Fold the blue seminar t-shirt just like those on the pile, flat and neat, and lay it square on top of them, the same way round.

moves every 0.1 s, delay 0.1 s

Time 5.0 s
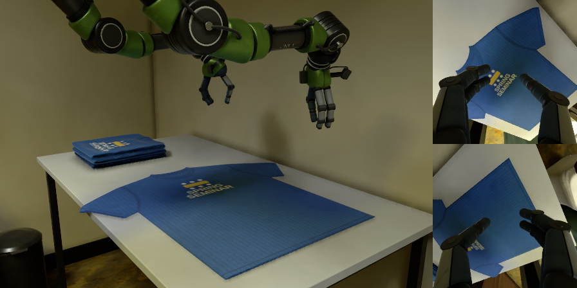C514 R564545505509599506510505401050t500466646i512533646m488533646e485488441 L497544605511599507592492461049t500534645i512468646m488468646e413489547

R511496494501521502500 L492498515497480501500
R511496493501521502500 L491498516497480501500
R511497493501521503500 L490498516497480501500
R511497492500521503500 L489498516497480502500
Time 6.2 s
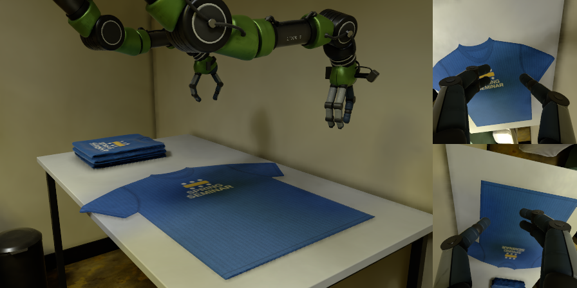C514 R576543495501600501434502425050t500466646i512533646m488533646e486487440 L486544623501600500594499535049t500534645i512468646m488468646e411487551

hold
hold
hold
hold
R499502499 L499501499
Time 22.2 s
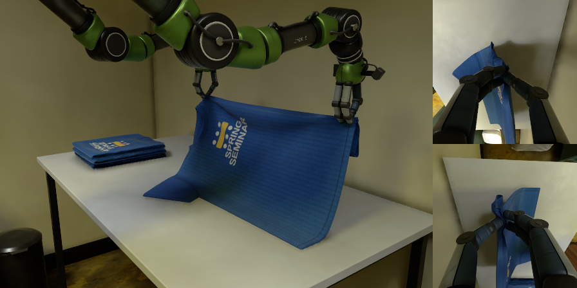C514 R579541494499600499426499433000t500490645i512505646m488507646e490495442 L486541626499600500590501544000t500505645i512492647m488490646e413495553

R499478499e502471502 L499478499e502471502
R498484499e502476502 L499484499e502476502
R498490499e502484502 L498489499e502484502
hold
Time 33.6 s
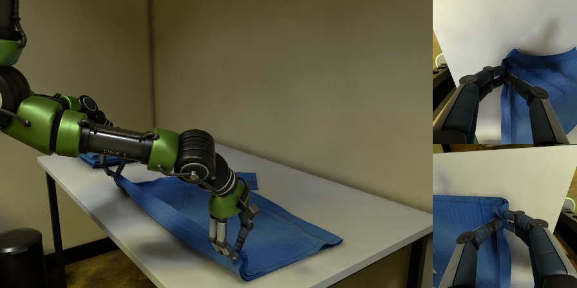C514 R503600431507600505423509437000t500490644i512505646m488506646e406515405 L411600562508600504587491549000t500505645i512492647m488490646e355515480

R480514486497500503500 L479515486498500504500
R481511487498500503500 L481511487498500503500
R482510488498500503500 L482510488498500503500
R483508489 L483508488498500503500
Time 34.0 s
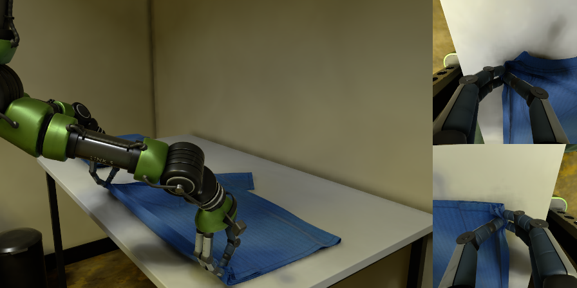C514 R495605426503600502423503437000t500490644i512505646m488506646e403514405 L404605557503600502587496549000t500505645i512492647m488490646e355514476

R484507489498500502500 L484507489
R485505490 L485505490499500502500
R486503490499500501500 L486504491
R491501494 L490502493
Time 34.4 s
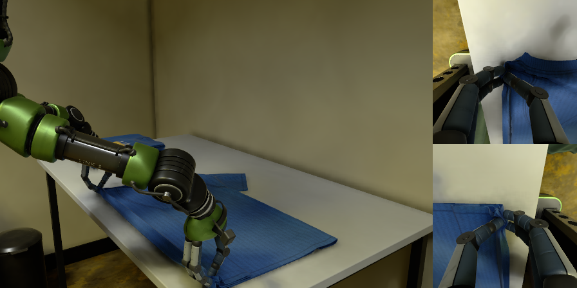C514 R490608423501600500423501437000t500490644i512505646m488506646e399514406 L398608553501600500587499549000t500505645i512492647m488490646e355513473

R495500497
R498500499
hold
hold
hold
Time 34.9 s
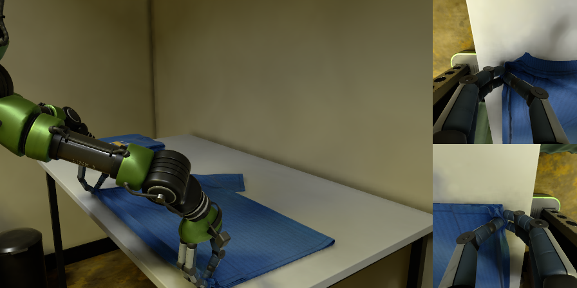C514 R488608422500600500423500437000t500490644i512505646m488506646e398513406 L396608552500600500587500549000t500505645i512492647m488490646e356512471

hold
R500500500 L500500501
hold
R500501500
hold
L499500500
hold
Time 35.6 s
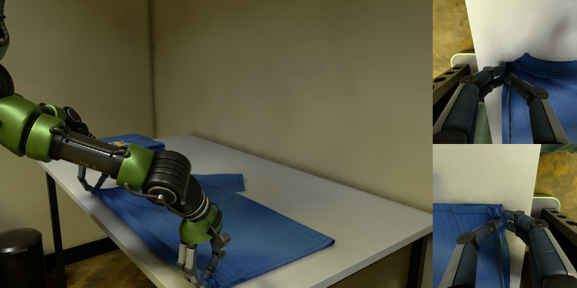C514 R488608422500600500423500437000t500490644i512505646m488506646e398513406 L396608552500600500587500549000t500505645i512492647m488490646e356513472

hold
Rt500523487i500483490m500482490 Lt500476485i500520490m500518491
Rt500507495i500498496m500497496 Lt500494494i500504496m500504497
Rt500488500i500516500m500515500 Lt500516499i500487499m500488500
Rt500481502i500522501m500520501 Lt500524501i500480500m500482501
Rt500479502i500522501m500521501 Lt500526502i500479501m500480501
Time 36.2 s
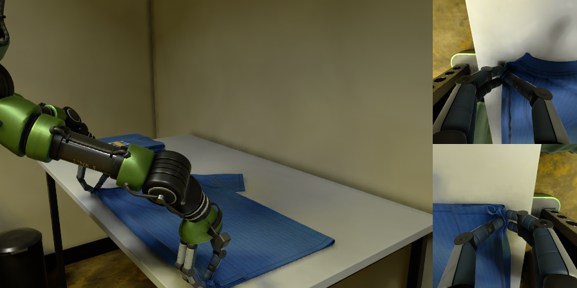C514 R488608422500600500423500437011t500485644i512513645m488514646e398513406 L396608552500600500587500549009t500512644i512487645m488486645e356513472

Rt500488501i500512500m500512500 Lt500513501i500489501m500489501
Rt500496500i500504500m500504500 Lt500504500m500496500
Lt500499500
Rt500501500i500499500 Lm500501500
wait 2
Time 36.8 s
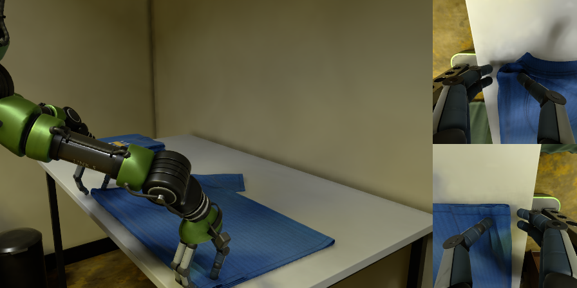C514 R488608422500600500423500437040t500471645i512528646m488528647e398513406 L396608552500600500587500549041t500529646i512471647m488472647e356513472

hold
R499499499
L499499499
R499499499500500501500
R499499499499500501500 L498499499499500501500
R499498499499500502500 L498498499498500502500
R499497499498500502500 L499497500498500502500
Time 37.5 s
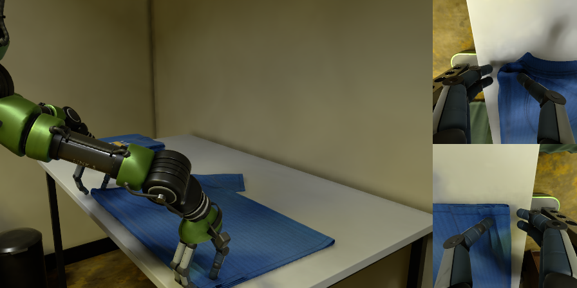C514 R488608422500600500423500437040t500471645i512528646m488528647e398513406 L396608552500600500587500549041t500529646i512471647m488472647e356513471

R500495500498500503500 L500495500498500503500
R500492500497500505500 L500492501497500505500
R501488501496500507500 L501488501496500507500
R501483501494500508500 L501483501494500508500
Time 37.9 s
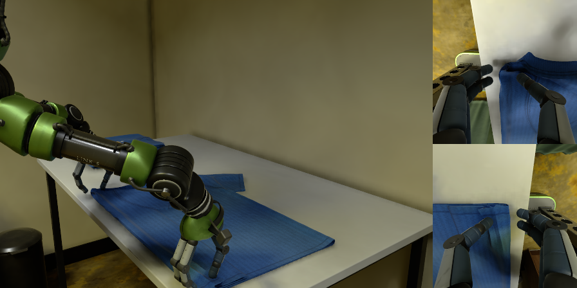C514 R488607421496600497423495437040t500471645i512528646m488528647e399513406 L396607552496600497587505549041t500529646i512471647m488472647e355513472

R502480501494500508500 L501480501494500509500
R502477501494500508500 L501477501494500508500
R503476501496500507500 L503476502496500506500i500501500
R505474503497500505500 L505474503497500504500
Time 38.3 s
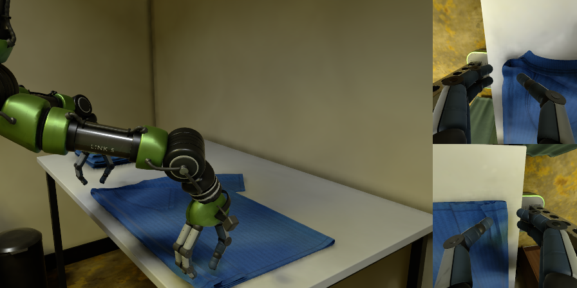C514 R488600422486599490424483437040t500471645i512528646m488528647e402514404 L396600552486598490586517548041t500529646i512471647m488472647e354514476

R509472506498500503500 L508472505498500503500
R513470509498500503500 L511470508498500503500
R517469512 L516469511498500502500
R520468514499500502500 L520468514498500502500
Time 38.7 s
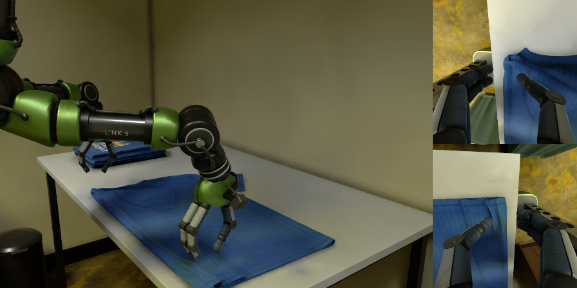C514 R491590423481597487425477438040t500471645i512528646m488528647e405515404 L398590554481597487585523548040t500529646i512472647m488472647e354514478

R522468515499500502500 L522468516
R523468516 L523468516499500501500
R523470515 L524470516
R522472515 L524472516
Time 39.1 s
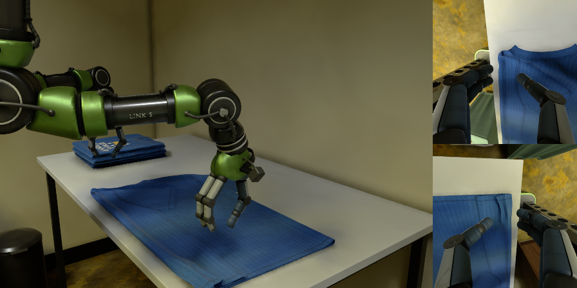C514 R499579429479597486425475438040t500471645i512528646m488528647e414517405 L406579559479597486585525547040t500529646i512472647m488472647e357516486

R521474514 L525474516
R520475514501499499500 L526475515501501499500
R520476513502498498500 L528476515501502498500
R521477513503497497500 L530477514501503497500
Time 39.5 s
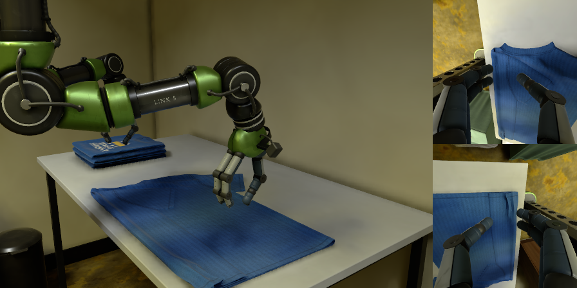C514 R507570434479597486426475438040t500471645i512528646m488528647e423517407 L415570565479597486585525547040t500529646i512472647m488472647e362517495

R521478513503497497500 L532478514502504495500
R522478514504497496500 L534478514502504494500
R521479515504496495500 L536479514503505494500
R522480515505496494500 L539479514503505493500
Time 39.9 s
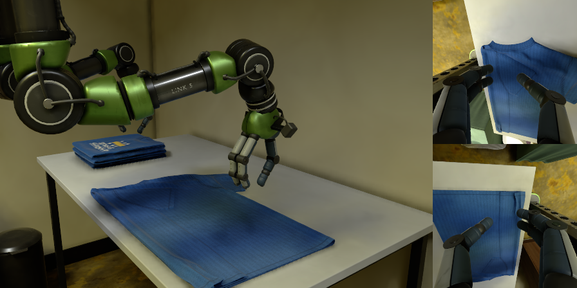C514 R515562439483598489427480435040t500471645i512528646m488528647e430517409 L427562570483598489588520544040t500529646i512472647m488472647e367517502

R522481515505495494500 L540481515504506493500
R523482514506495493500 L542481515504506492500
R523482514506495492500 L544482515505506491500
R523483515506495492500 L545483515506507491500
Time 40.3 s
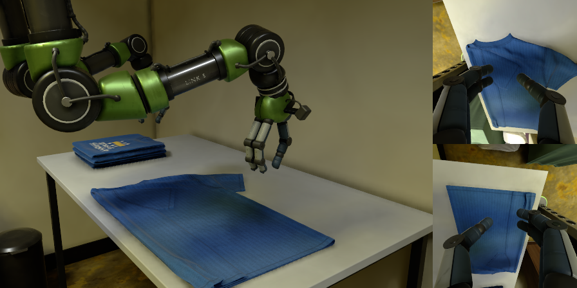C514 R523555444491599494430489430040t500471645i512528646m488528647e435517411 L442555576491599494592511538040t500529646i512472647m488472647e374517510

R519487512505495493500 L537487512505506492500
R511492507 L522492507
hold
R499499500501500499500
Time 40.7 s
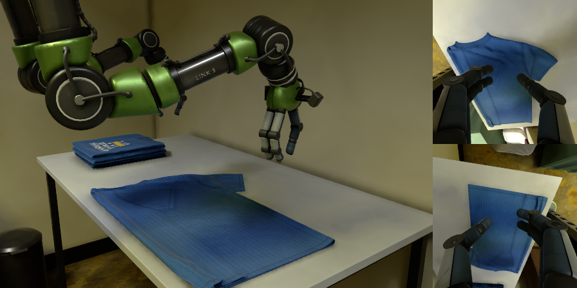C514 R531550449499600499433499425040t500471645i512528646m488528647e439517412 L456550580500600499595501532040t500529646i512472647m488472647e380515515

hold
hold
hold
R507498506500501500500t500505500i500495500m500495500 L514498503500501500500
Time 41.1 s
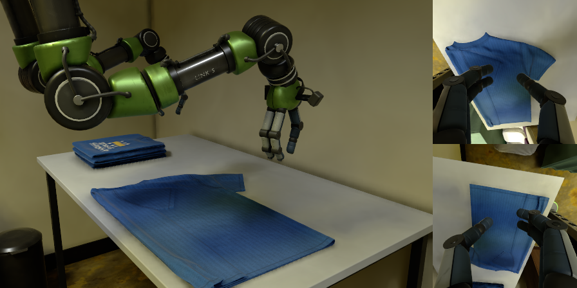C514 R531550449500600500433500425040t500471645i512528646m488528647e439517412 L456550580500600500595500532040t500529646i512472647m488472647e380515515

R515496512500502500500 L530496507
R521494516500503500500t500501500i500499500m500499500 L541495509501502500500
R522495517500504500500t500505499i500496499m500495499 L544495509501502500500
R522494516500504500500t500500501i500501500m500499500 L543495509501502500500
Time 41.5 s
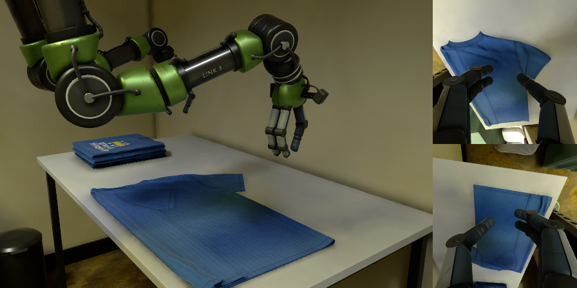C514 R535549452500600500432500427033t500475645i512524646m488525647e444516414 L465549582500600500595500531040t500529646i512472647m488472647e386513520

R521494516500504500500t500505499i500496500m500495499 L542494509500502500500
R520494516500503500500t500499500i500501500m500500501 L542493509500502499500
R520494516500503500500i500500501m500501500 L542493509500502499500
R520494516500504500500 L542494509500502499500
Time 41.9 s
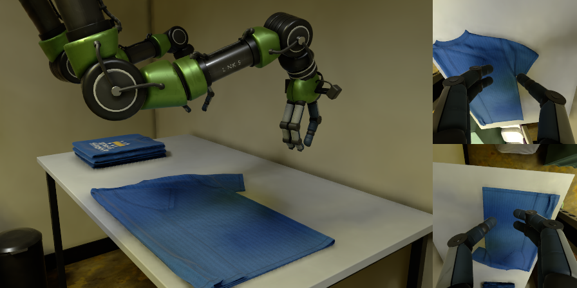C514 R543548458499600500429499430027t500477645i512523646m488522646e452513417 L480548586500600500596500528040t500529646i512472647m488472647e398508527

R521494517500504499500m500501500 L542494509500502500500
R521494517500504499500i500499500 L542494509501502500500
R521494516500503499500 L542494508501502500500
R521494516500503500500 L542494509500502499500
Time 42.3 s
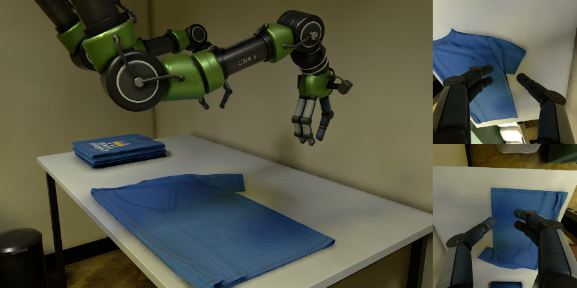C514 R551546465500600500425499433031t500476645i512523647m488523647e460510421 L496546589499600500597501526040t500529646i512472647m488472647e410500533

R519494515501503500500 L540494508500502499500
R513495511 L527495505
L512497502
R500499501500501499500 L501498500
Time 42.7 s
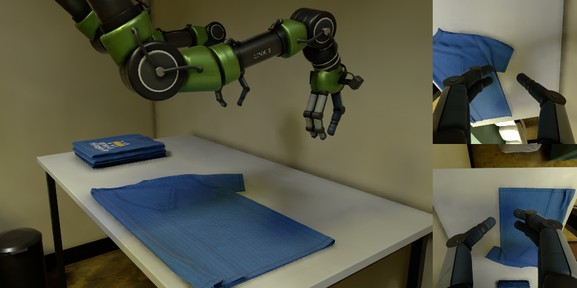C514 R558544470499600500423499436030t500476645i512523647m488523647e467507425 L510544592499600500597501523040t500529646i512472647m488472647e421489538

hold
hold
R499499499500500500500
hold
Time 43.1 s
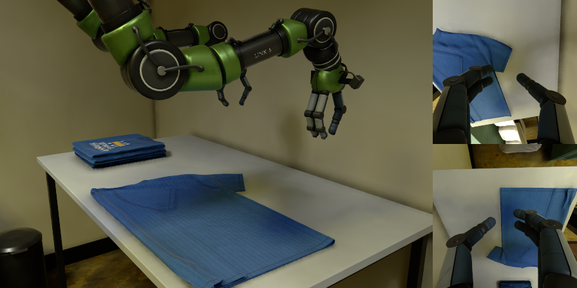C514 R559544470500600500423500437030t500476645i512523647m488523647e467507425 L511544592500600500597500523040t500529646i512472647m488472647e422488539

R500500499 L499500500
R499503500e502504501 L499504500e502502501
R498508499e502509501 L498509499e502508501
R498515499e502515501 L498515499e502514501
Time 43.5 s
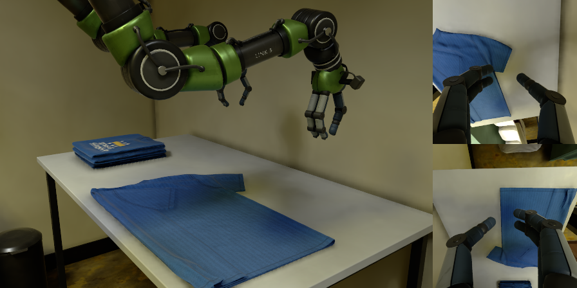C514 R559545470500600500423500437030t500476645i512523647m488523647e467507425 L511545592500600500597500523040t500529646i512472647m488472647e422489539

R499520499e502519501 L499519499e502518501
R499525500e502523501 L499524499e502521502
R499530500e501525501 L499529500e502523502
R499530500e501525501 L499530500e502523502
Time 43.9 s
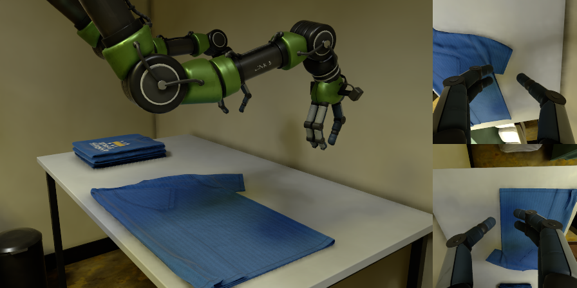C514 R559552470500600500423500437030t500476645i512523647m488523647e467514425 L511552592500600500597500523040t500529646i512472647m488472647e422495539

R499527500e502525501 L499527500e502523501
R499525499e502525501 L499525499e502523501
R498525499e502525501 L498525499e502524501
R498526499e502525501 L498526499e502523501
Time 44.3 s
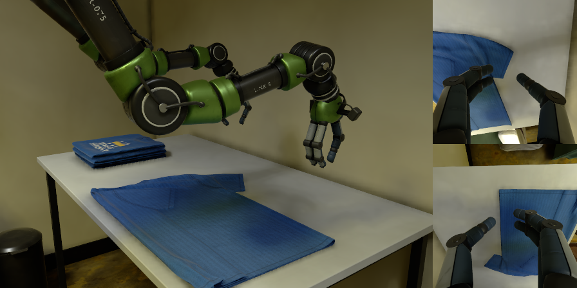C514 R559562470500600500423500437030t500476645i512523647m488523647e467523425 L511562592500600500597500523040t500529646i512472647m488472647e422505539

R499524500e502524501 L498524499e502523501
R499523500e503523501 L499523499e502522501
R499523500e502523501 L499523499e502522501
R499523499e502523501 L499523499e502522501
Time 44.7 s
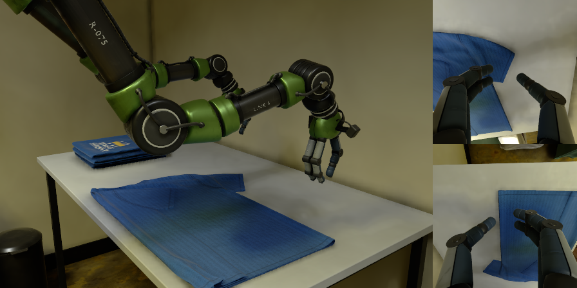C514 R559571470500600500423500437030t500476645i512523647m488523647e467532425 L511571592500600500597500523040t500529646i512472647m488472647e422514539

R499523499e502524501 L499522500e502522502
R499524499e502524501 L499523500e502523502
R499525500e502524501 L499524500e502523502
R499525500e502524501 L499525499e502523501
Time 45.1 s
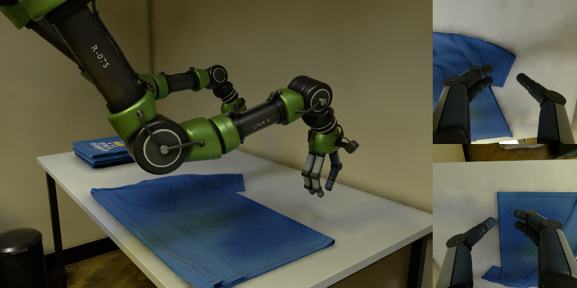C514 R559580470500600500423500437030t500476645i512523647m488523647e467541425 L511580592500600500597500523040t500529646i512472647m488472647e422523539

R499524500e502524501 L499525499e502523501
R499525500e502524501 L499525499e502523501
R499524499e502524501 L498524500e502523501
R499523499e502524501 L498523500e502523501
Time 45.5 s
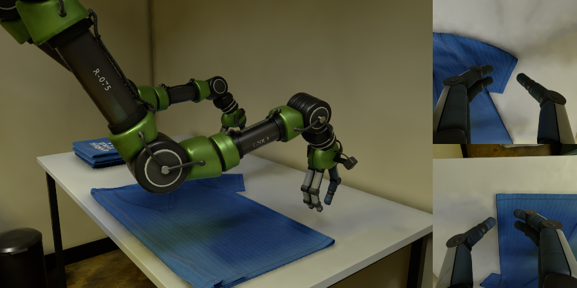C514 R559589470500600500423500437030t500476645i512523647m488523647e467550425 L511589592500600500597500523040t500529646i512472647m488472647e422532539

R499524499e502524501 L499524500e502523501
R499524500e502524501 L499525499e502523501
R499524500e502524501 L499523499e502523501
R499520500e503524501 L499520499e502523501
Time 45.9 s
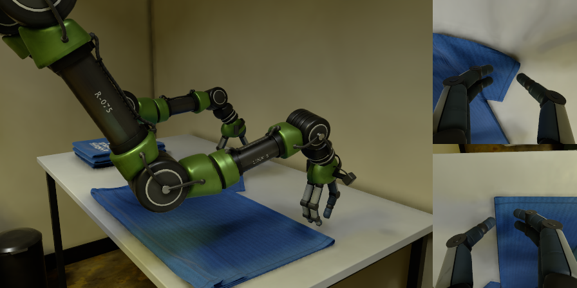C514 R559598470500600500423500437030t500476645i512523647m488523647e467559425 L511598592500600500597500523040t500529646i512472647m488472647e422541539

R499515499e503520501 L499515499e502520501
R499509499e503513501 L499509499e502512501
hold
L499500500
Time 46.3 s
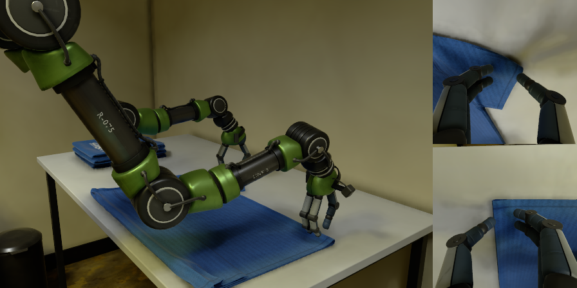C514 R559605470500600500423500437030t500476645i512523647m488523647e467567425 L511605592500600500597500523040t500529646i512472647m488472647e422549539

hold
hold
hold
R499504500 L498505500
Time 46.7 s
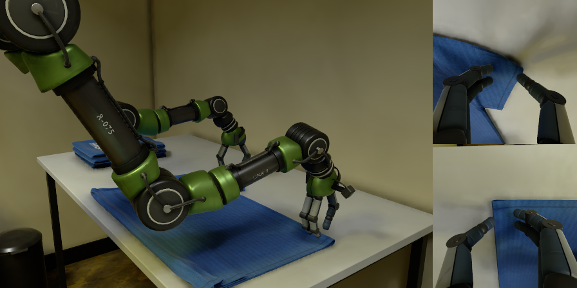C514 R559605470500600500423500437030t500476645i512523647m488523647e467567425 L511605592500600500597500523040t500529646i512472647m488472647e422549539

R498509499 L497509500
R497512499500500501500 L496512500
R497512498 L496511500
R498510498499500501500 L497510500499500501500
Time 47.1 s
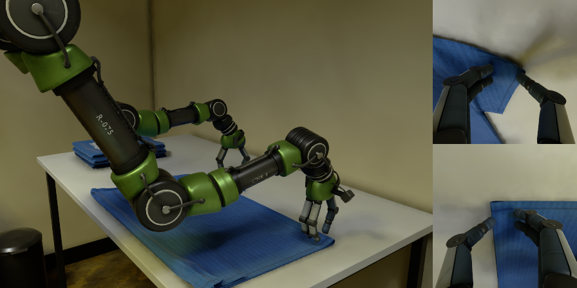C514 R558608470499600500423499437030t500476645i512523647m488523647e467568425 L510608592500600500597500523040t500529646i512472647m488472647e422549539

R498508498 L497508500
R498506499 L498506499
R498505499 L498505499
R499503499 L498504499
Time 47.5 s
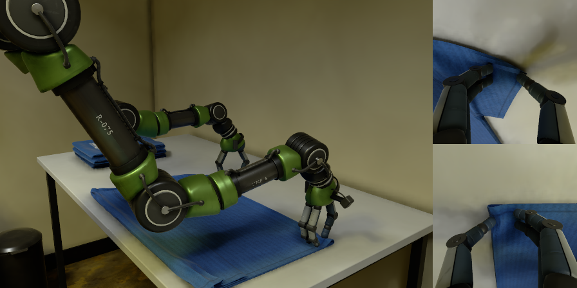C514 R558611469499600499423498437030t500476645i512523647m488523647e466568425 L510611592499600499597501523040t500529646i512472647m488472647e422549539

R499502499
Rt500500501
R499502500i500501500 Li500499500m500499500
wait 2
Rt500504500i500496500m500496500 Lt500496500i500504500m500503500
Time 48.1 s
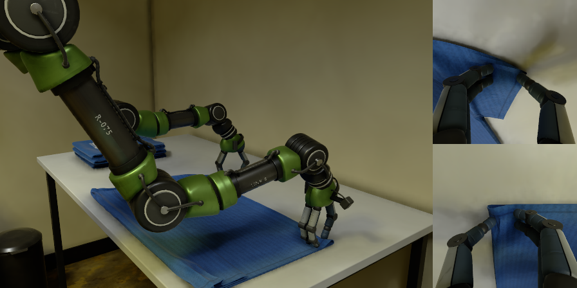C514 R558611469499600499423498437030t500476646i512523647m488523647e466568425 L510611592499600499597501523040t500529645i512472646m488473646e422549539

Rt500505500i500495500m500495500 Lt500495500i500505500m500504500
Rt500505500m500495500 Lt500495500m500504500
Rt500505500i500495500m500495500 Lt500495500i500505500m500504500
Rt500505500i500495500m500495500 Lt500495500i500505500m500504500
Rt500505500i500495500m500495500 Lt500495500i500505500m500504500
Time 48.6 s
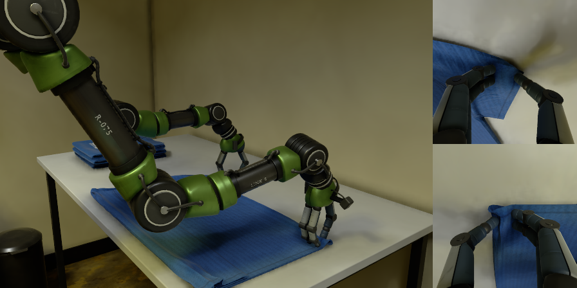C514 R558611469499600499423498437020t500481645i512518647m488519647e466568425 L510611592499600499597501523031t500524645i512477647m488476646e422549539

Rt500505500i500495500m500495500 Lt500495500i500505500m500504500
Rt500505500i500495500m500495500 Lt500495500i500505500m500504500
Rt500505500i500495500m500495500 Lt500496500i500505500m500504500
Rt500505500i500495500m500495500 Lt500496500i500505500m500504500
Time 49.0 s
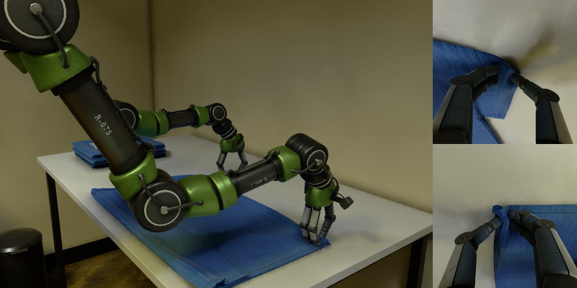C514 R558611469499600499423498437009t500487645i512513647m488514647e466568425 L510611592499600499597501523020t500518645i512482647m488480646e422549539

Rt500505500i500495500m500494500 Lt500496500i500505500m500504500
Rt500505500i500495500m500494500 Lt500496500i500505500m500504500
Rt500506500i500494500m500493500 Lt500496500i500506499m500504500
Rt500501499i500494499m500499499 Lt500496500i500506499m500504500
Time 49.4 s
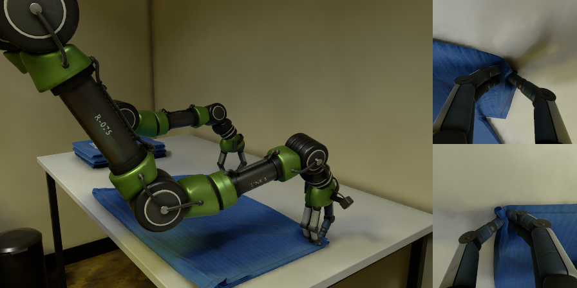C514 R558611469499600499423498437001t500491646i512509647m488510648e466568425 L510611592499600499597501523011t500514645i512487647m488484646e422548539

Ri500492499 Lt500496500i500506500m500504500
Rt500505498i500496498m500495498 Lt500496500m500505500
Rt500515494i500490495m500487496 Lt500495500i500505500
Rt500525487i500482491m500480491 Lt500495500i500506499m500505500
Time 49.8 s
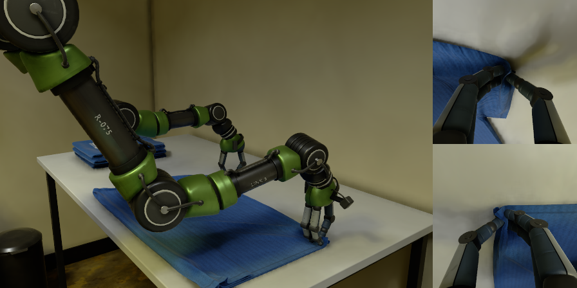C514 R558611469499600499423498437001t500491646i512507648m488510647e466568425 L510611592499600499597501523004t500510646i512491647m488488647e422548539

Rt500530481i500477487m500476487 Lt500497500i500507499m500506500
Rm500477488 Lt500500499i500507499
Rt500527482 Li500503499m500507499
Rt500527483 Lt500499499m500507499
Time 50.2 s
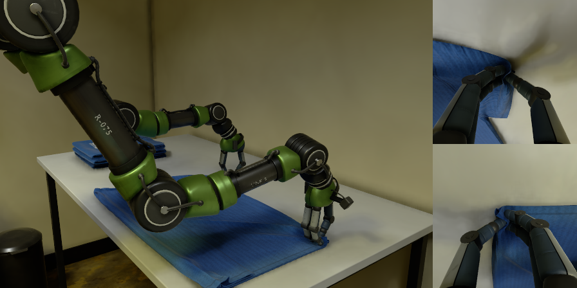C514 R558611469499600499423498437000t500494645i512507647m488506646e466568425 L510611592499600499597501523001t500510646i512494648m488491648e422548539

Lm500507499
Lt500494498i500506498m500505498
Lt500483492i500515493m500513493
Lt500474485i500522488m500520489
Lt500472483i500524487m500522488
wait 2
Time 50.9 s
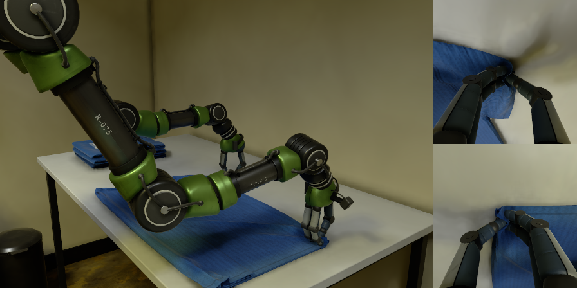C514 R558611469499600499423498437000t500494645i512507647m488506646e466568425 L510611592499600499597501523000t500509645i512496647m488495646e422548539

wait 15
R499500500501500499500 L499497499501500499500
R499498499502500498500 L498491499501500498500
R499495499502500497500 L498485499502500498500
R498493499 L497481499501499498500
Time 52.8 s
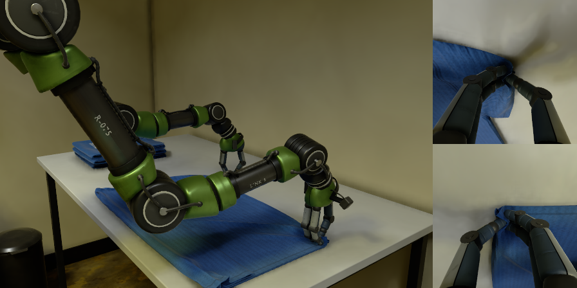C514 R558611469500600500423500436000t500494645i512507647m488506646e466568425 L510610592500600500597500523000t500509645i512496647m488495646e421550539

R498491499501500498500 L496479497501499498500
R498491499501500498500 L495478497
R498491498502500498500 L494476497501500498500
R497491498502500498500 L493476496501500498500
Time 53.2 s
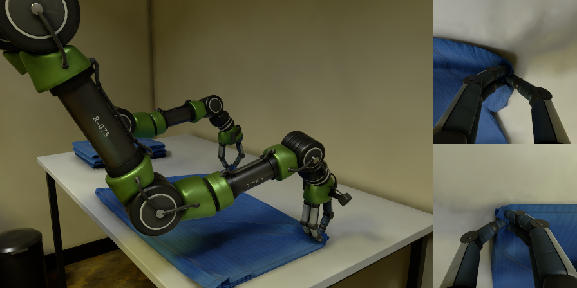C514 R557608469503600501423503436000t500494645i512507647m488506646e464569424 L509602591502600501597497524000t500509645i512496647m488495646e419552537

R496491497501500498500 L491475495
R495491497501500498500 L490475494502499499500
R495490497501500498500 L488475492502499499500
R495490497502500498500 L487474491501499498500
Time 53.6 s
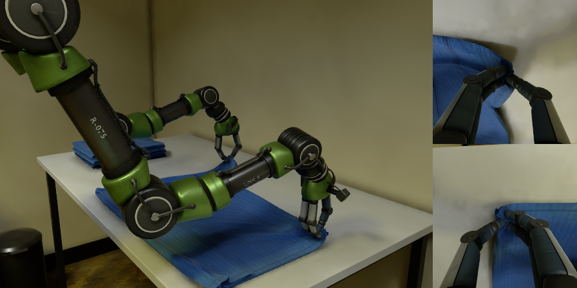C514 R556605468505600503423506437000t500494645i512506647m488506646e462570423 L506594590504600503597495524000t500509645i512496647m488495646e416555536

R494490496502500498500 L484473490501499498500
R493490496502500498500 L482474490501499498500
R492489495501500497500 L480474488501499498500
R492490495501500497500 L479475487501500498500
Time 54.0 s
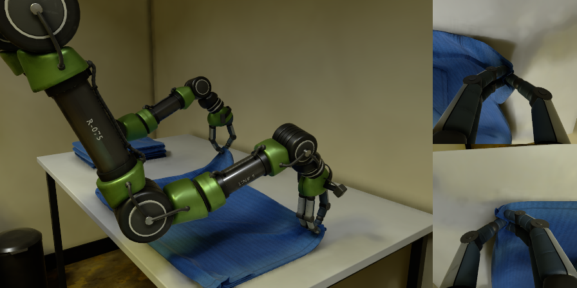C514 R554602467508600505423509437000t500494645i512506647m488506646e460571422 L500585587507600505596492526000t500509645i512496647m488495646e413559533

R491491494502500497500 L477476486501500498500
R491491494 L476477485501499498500
R491491493502500498500 L473479484501499498500
R490491493502500497500 L472480483501499498500
